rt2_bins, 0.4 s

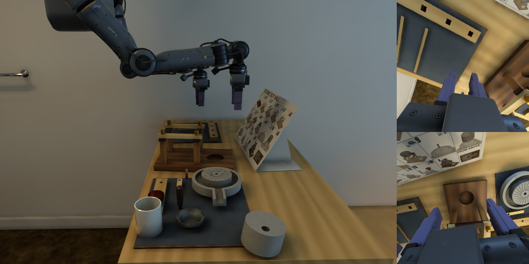R 605 -129 258, 0 0 -100, -3 -100 0, 88. L 463 150 199, 0 0 -100, 27 -96 0, 28. Base. Camera 438 -1277 528, 1 95 -32, 100 -1 -1

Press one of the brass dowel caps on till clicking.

0 69 107 103 128 128 106 184 128 128 128 128 128 128 178 128 128 128
